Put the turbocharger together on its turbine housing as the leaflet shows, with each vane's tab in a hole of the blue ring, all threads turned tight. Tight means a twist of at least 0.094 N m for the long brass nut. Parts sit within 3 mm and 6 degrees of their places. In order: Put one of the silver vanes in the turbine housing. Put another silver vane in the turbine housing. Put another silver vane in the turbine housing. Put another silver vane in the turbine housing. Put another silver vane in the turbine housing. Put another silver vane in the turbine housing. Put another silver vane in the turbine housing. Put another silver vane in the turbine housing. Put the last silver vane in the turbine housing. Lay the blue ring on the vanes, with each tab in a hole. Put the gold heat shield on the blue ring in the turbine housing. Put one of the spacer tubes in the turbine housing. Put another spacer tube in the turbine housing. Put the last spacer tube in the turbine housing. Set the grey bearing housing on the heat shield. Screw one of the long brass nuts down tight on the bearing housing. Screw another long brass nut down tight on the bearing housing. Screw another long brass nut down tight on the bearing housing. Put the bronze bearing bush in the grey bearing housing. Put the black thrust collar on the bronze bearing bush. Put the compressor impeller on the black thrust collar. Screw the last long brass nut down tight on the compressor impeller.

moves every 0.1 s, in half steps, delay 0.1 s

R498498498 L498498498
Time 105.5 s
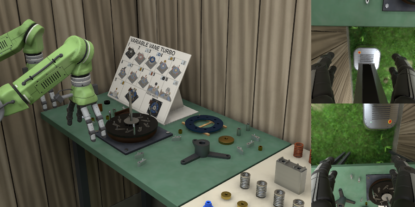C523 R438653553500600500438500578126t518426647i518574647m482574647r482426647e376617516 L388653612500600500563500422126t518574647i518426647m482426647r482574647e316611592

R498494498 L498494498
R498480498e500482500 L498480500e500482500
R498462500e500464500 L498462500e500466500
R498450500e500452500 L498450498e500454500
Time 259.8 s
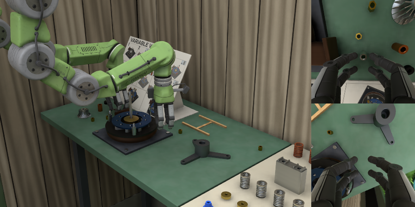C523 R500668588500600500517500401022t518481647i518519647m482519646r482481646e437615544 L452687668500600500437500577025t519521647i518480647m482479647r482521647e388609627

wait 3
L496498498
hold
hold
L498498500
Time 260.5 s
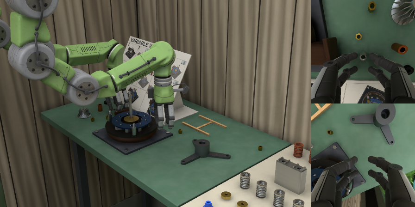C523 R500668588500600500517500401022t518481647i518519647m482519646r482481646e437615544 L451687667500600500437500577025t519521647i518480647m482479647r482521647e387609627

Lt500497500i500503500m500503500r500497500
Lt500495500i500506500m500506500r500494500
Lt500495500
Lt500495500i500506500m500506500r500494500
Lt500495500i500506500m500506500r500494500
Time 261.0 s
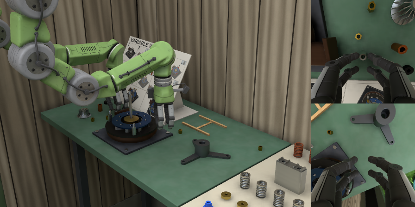C523 R500668588500600500517500401022t518481647i518519647m482519646r482481646e437615544 L451687668500600500437500577015t519516647i518485647m482484647r482516647e387609627

Lt500497500i500501500m500506500r500494500
Lt500501500i500501499m500506500r500494500
Lm500506500r500494500
Lt500498499i500503499m500504499r500497499
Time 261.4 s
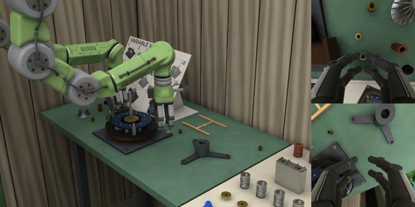C523 R500668588500600500517500401022t518481647i518519647m482519646r482481646e437615544 L451687668500600500437500577014t519515647i518485647m482491647r482509647e387609627

Lt500492498i500508498m500506497r500494497
Lt500489496i500513495m500510494r500490494
Lt500492497i500512496m500507496r500492496
Li500512495
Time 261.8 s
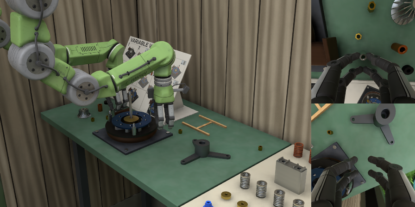C523 R500668588500600500517500401022t518481647i518519647m482519646r482481646e437615544 L451687668500600500437500577011t519513647i518486647m482494646r482506646e387609627

Lm500507497
hold
hold
L502474496
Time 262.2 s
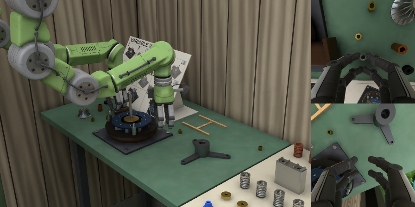C523 R500668588500600500517500401022t518481647i518519647m482519646r482481646e437615544 L451687668500600500437500577011t519513647i518486647m482494646r482506646e387609627

L507448491
L530430473t500492497i500512495m500508496r500492496
L554426453t500491496i500514494m500510495r500490495
L575430435t500490496i500516494m500511495r500489495
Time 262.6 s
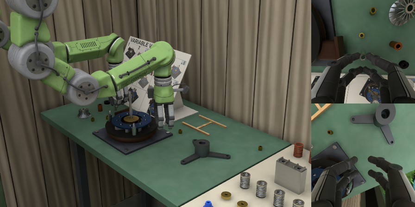C523 R500668588500600500517500401022t518481647i518519647m482519646r482481646e437615544 L456677664500600500437500577011t519513647i518486647m482494645r482506645e390605625

L586440426t500489495i500516493m500512494r500488494
L592448422i500517493m500513494r500487494
L592452422t500488495i500518492r500487493
L588458424m500514493
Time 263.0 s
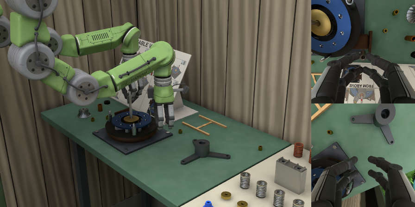C523 R500668588500600500517500401022t518481647i518519647m482519646r482481646e437615544 L474665649499600500437499577010t519513646i518487647m482494645r482505645e403598622

L578466431
L558486447
L535504467
L515508485
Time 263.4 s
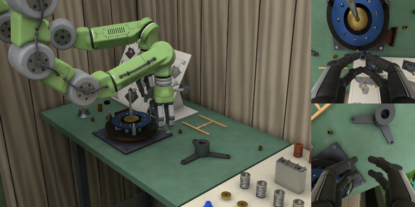C523 R500668587500600500517500401022t518481647i518519647m482519646r482481646e437615544 L489660636499600500437499577010t519513646i518487647m482494645r482505645e414592619

L504502496
hold
hold
hold
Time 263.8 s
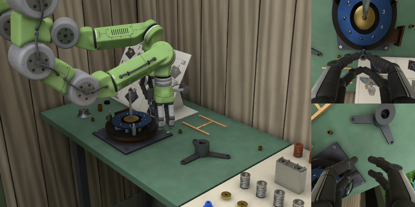C523 R500668588500600500517500401022t518481647i518519647m482519646r482481646e437615543 L490661635500600500437500577010t519513646i518487647m482494645r482505645e415592619

hold
L496498502
hold
hold
L496500500
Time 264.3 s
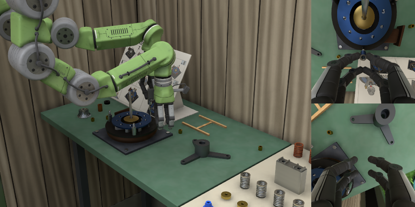C523 R500668587500600500517500401022t518481647i518519647m482519646r482481646e437615544 L490661635500600500437500577010t519513646i518487647m482494645r482505645e415592619

hold
hold
L496504498
L496512498
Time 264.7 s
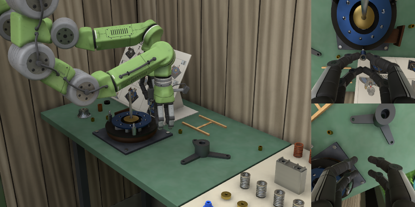C523 R500668587500600500517500401022t518481647i518519647m482519646r482481646e437615544 L490662635500600500437500577010t519513646i518487647m482494645r482505645e415592619

L496516498
L496514500
L496524500
L496534500
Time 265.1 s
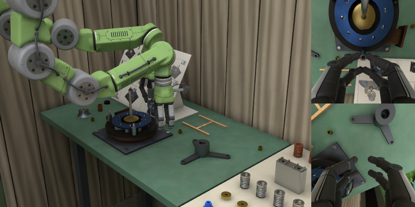C523 R500668587500600500517500401022t518481647i518519647m482519646r482481646e437615544 L490666635500600500437500577010t519513646i518487647m482494645r482505645e415593619

L498540500
L496540498
L496530498
L496520498
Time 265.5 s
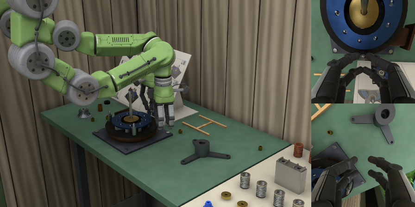C523 R500668588500600500517500401022t518481647i518519647m482519646r482481646e437615544 L490674635499600500437500577010t519513646i518487647m482494645r482505645e416595619

hold
hold
hold
hold
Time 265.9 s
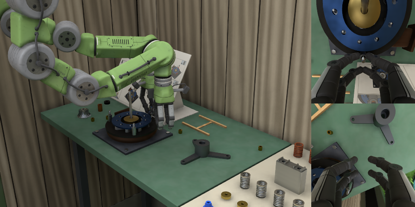C523 R500668587500600500517500401022t518481647i518519647m482519646r482481646e437615543 L490675635500600500437500577010t519513647i518487647m482494645r482505645e416595619

Lt500494498i500509497m500507497r500493497
Lt500499500i500501500m500501500r500499500
Lt500501500i500499500m500499500r500501500
Lt500501500i500499500m500498500r500501500
Lt500502499i500498499m500498499r500502499
Lt500503500i500498500m500498500r500502500
Lt500506500i500494500m500491501r500510501
Lt500504500i500496500m500490501r500510501
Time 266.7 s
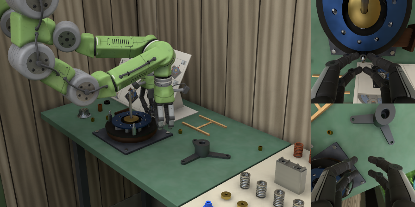C523 R500668588500600500517500401022t518481647i518519647m482519646r482481646e437615544 L490675635500600500437500577017t519517647i518483647m482491645r482509645e416595619

Lt500501500i500498500
Lr500504501
Lm500498500r500502500
hold
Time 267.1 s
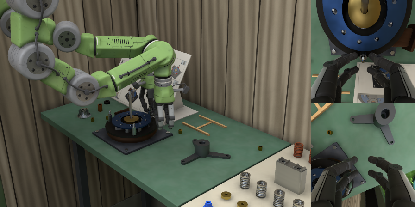C523 R500668587500600500517500401022t518481647i518519647m482519646r482481646e437615544 L490675635500600500437500577022t519519647i518480647m482481646r482519646e416595619

Lr500501500
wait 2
R514500495500516500500t500495500i500506500m500505500r500495500 L496474500t500504500i500497500m500496500r500504500
R535502489500534500500t500489500i500511500m500511500r500489500e512500505 L492452503e492488501
R557504483500552500500t500485500i500515500m500515500r500485500 L463442517
R573506480500566500500 L428448532
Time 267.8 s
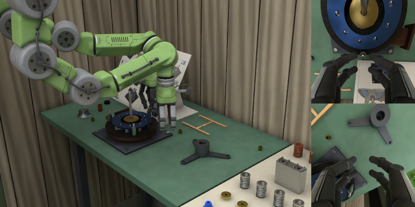C523 R505669586500600500501500400037t518473647i518526647m482526647r482474646e442614545 L489669636500600500437500577028t519522647i518478647m482478646r482522647e412595619

R584508475500578500500 L399460543
R588508474500582498500 L388468552
R584512475500580498500 L385474558
R574516478500570498500e539490505 L389476562e424504507
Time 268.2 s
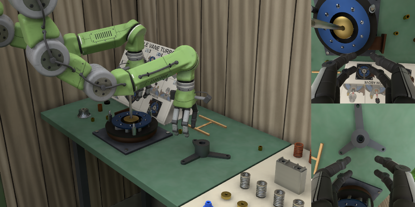C523 R523671581499600500449500414054t518465647i518534647m482535646r482465646e456611547 L469661645501600500437501577029t519523647i518478647m482477646r482523647e393601620

R553522483500550498500e543490506 L391478568e432498508
R531526489500528498500e527492506 L394478573e443496509
R512516495500512498500e510496501 L398476579e451490510
Re502500502 L401478581
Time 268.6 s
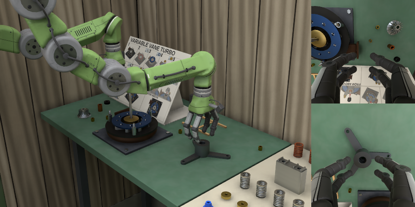C523 R533676578499600500425499434054t518465647i518535647m482535646r482465646e462609548 L448656659501600500437501577029t519523647i518478647m482477646r482523647e379601621

L403476583
R496498500500500498500 L405476582
R498500500 L409478580
L416480573502498502500
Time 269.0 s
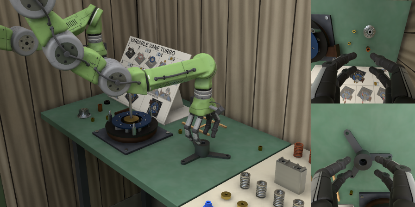C523 R533676578500600500424500435054t518465647i518535647m482535646r482465646e462609548 L429651676501600499437501577029t519523647i518478647m482477646r482523647e372598624

L433484558
L451488540
L472494520500500502500
hold
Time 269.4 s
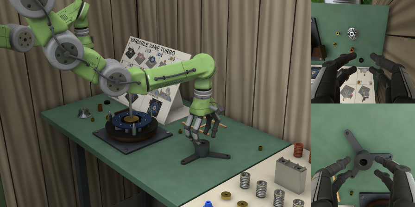C523 R533676578500600500424500435054t518465647i518535647m482535646r482465646e462609548 L417648687501600500436500577029t519523647i518478647m482477646r482523647e370597626

hold
hold
hold
hold
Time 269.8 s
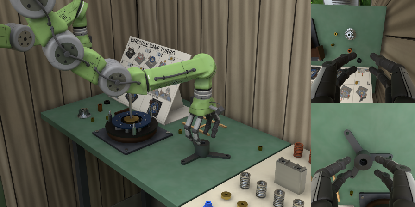C523 R533676578500600500424500435054t518465647i518535647m482535646r482465646e462609548 L416648687500600500436500577029t519523647i518478647m482477646r482523647e370597626

hold
R496496498 L500498498
hold
R498498498
hold
R498502500
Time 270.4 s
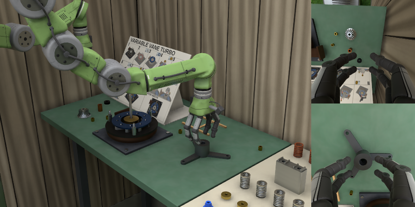C523 R533676578500600500424500435054t518465647i518535647m482535646r482465646e462609548 L416648687500600500436500577029t519523647i518478647m482477646r482523647e370597626

R498514500
R498530498
R498536498
R498534498
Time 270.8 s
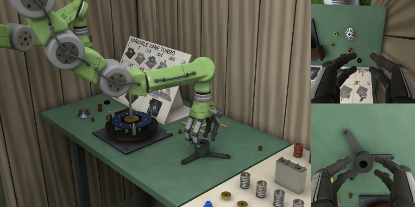C523 R533682578499600500424500435054t518465647i518535647m482535646r482465646e462610548 L416648687500600500436500577029t519523647i518478647m482477646r482523647e370597626

R498518500
R498506498
hold
hold
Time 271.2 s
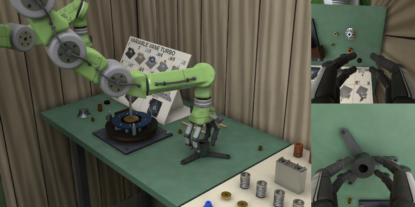C523 R533684578500600500424500435054t518465647i518535647m482535646r482465646e462610548 L417648687500600500436500577029t519523647i518478647m482477646r482523647e370597626

Rt500503500i500497500m500497500r500503500
Rt500509500i500491500m500492500r500508500
Rt500512500i500488500m500488500r500512500
Rt500513500i500488500m500488500r500512500
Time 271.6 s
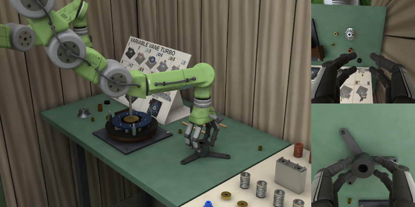C523 R533684578500600500424500435039t518472647i518528647m482528647r482472646e462610548 L416648687500600500436500577029t519523647i518478647m482477646r482523647e370597626

Rt500501500i500494500m500494500r500510500
Rt500508497i500488496m500490497r500509497
Rt500523490i500468486m500470487r500529487
Rt500534483i500455474m500456475r500544475
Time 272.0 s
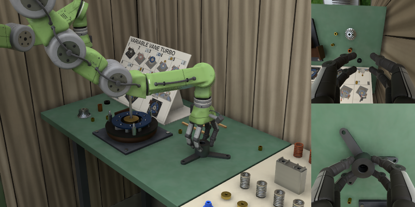C523 R533684578500600500424500435034t519475647i518525647m482525646r482475646e462610548 L416648687500600500436500577029t519523647i518478647m482477646r482523647e370597626

Rt500534483i500455474m500456475r500545475
Rt499536481i500452470m500453471r500547471
Rt498535482m500453472r500547472
R498496500500500500500
Ri500452471
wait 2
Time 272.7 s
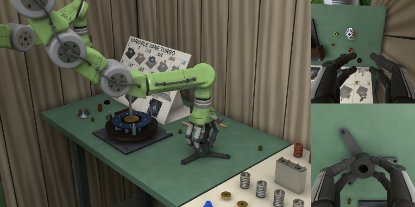C523 R533685578500600500425500434031t520477646i518524646m482524645r482476646e462610548 L417648687500600500436500577029t519523647i518478647m482477646r482523647e370597626

hold
R498494500
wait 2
R490470503500496500500
R479446508500492500500
R456424520500480498500
R426412528500468500500
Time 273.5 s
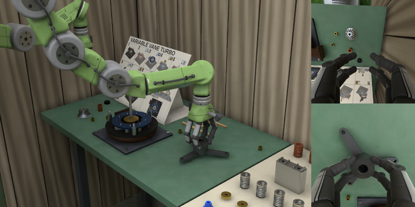C523 R530679579500600500427500431031t520477646i518524646m482524646r482476646e458612548 L417648687500600500436500577029t519523647i518478647m482477646r482523647e370597626

R405410536500460500500
R399412541500456500500
R397420543500454502500
R399420543500454502500 L498500500
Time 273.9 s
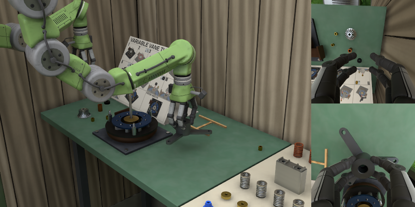C523 R511662586501600500450500413031t520477646i518524646m482524646r482476646e445613547 L416648687500600500436500577029t519523647i518478647m482477646r482523647e370597626

R397422543500454502500i501452471m501454472r501547472
R397422543500454502500i501452471m501454472r501547472
R395422543500454502500i501452470m501454472r501547471
R395422541500456502500i501452470m501454472r501547471
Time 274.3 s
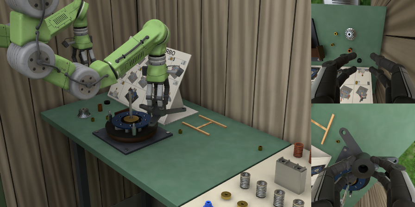C523 R491648595500600500480500402031t520477646i518524646m482524645r482476646e434608546 L417648688500600500436500577029t519523647i518478647m482477646r482523647e370597627

R399426539500456500500i501452471m501454472r501547472
R407436538500458500500i501452471m501454472r501547472
R428462528498468502500i501452471m502454472r501547471
R451488518498478502500t498534483i502452471m502454472r502547471
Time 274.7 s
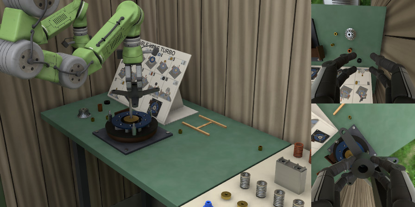C523 R471635604501600500510500401031t520477646i518524646m482524645r482476646e428600545 L416648687500600500436500577029t519523647i518478647m482477646r482523647e370597627

R475498508i502452471m502454472r502547471
Ri502452471m502454472r502547471
Ri502452471m502454472r502547471
Ri502452471m502454472r502547471
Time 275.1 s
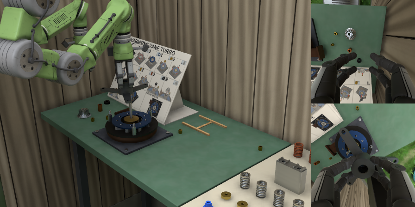C523 R467635605500600499517499401031t520477646i518524646m482524645r482476646e427600545 L417648688500600500436500577029t519523647i518478647m482477646r482523647e370597627

R498494498i502452471m502454472r502547471
Ri502452471m502454472r502547471e495472492
Ri502452471m502454472r502547471
Ri502452471m502454472r502547471
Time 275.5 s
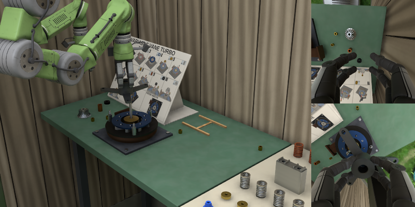C523 R467635605500600499517500401031t520477646i518524646m482524645r482476646e427600545 L416648688500600500436500577029t519523647i518478647m482477646r482523647e370597627

R501494508i502452471m502454472r502547471
R504496526i502452471m502454472r502547471
R506498542i502452471m502454472r502547471e517494535
R508500551i502452471m502454472r502547471e520490540
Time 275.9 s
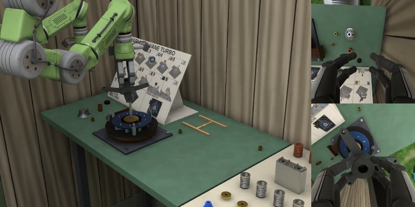C523 R468636610500600499517499401031t520477646i518524646m482524645r482476646e429600549 L416648687500600500436500577029t519523647i518478647m482477646r482523647e370597627

R508500547502498500500i502452471m502454472r502547471e517490535
R505500534i502452471m502454472r502547471e512492525
R501504516i502452471m502454472r502547471e505496510
R498506502i503452471m503454472r503547471e500500500
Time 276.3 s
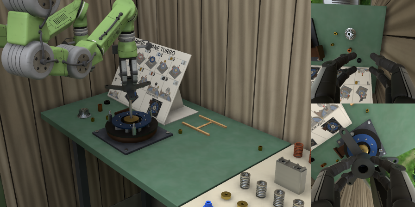C523 R469638618500600499518500402031t520477646i518524646m482524645r482476646e431598555 L417648688500600500436500577029t519523647i518478647m482477646r482523647e370597626

R498518496i503452471m503454472r503547471e500510496
R498534496t497534483i503452471m503454472r503547471
R500552498i503452471m503454472r503547471
R500566500i503452471m503453472r503547471
